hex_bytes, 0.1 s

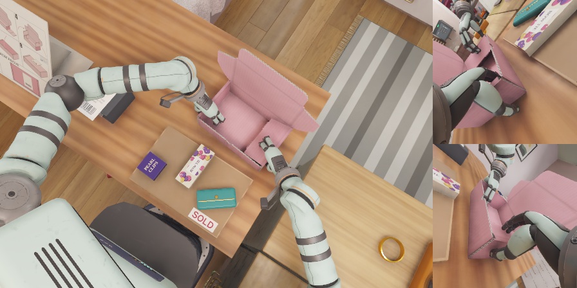R 163 918 207, -9 94 32, -27 -33 90, 49, tips 13 9 105, 18 70 105, 3 72 105. L -3 960 336, 1 100 4, -84 -2 54, 46, tips 13 -10 104, 18 -69 105, 3 -69 105. Base. Camera 976, 2 97 25, 100 -2 0

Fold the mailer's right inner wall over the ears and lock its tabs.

7FD8018338B082676AA198008008008008008008008008008008008008008008005A5800800800800800800800800800800800800
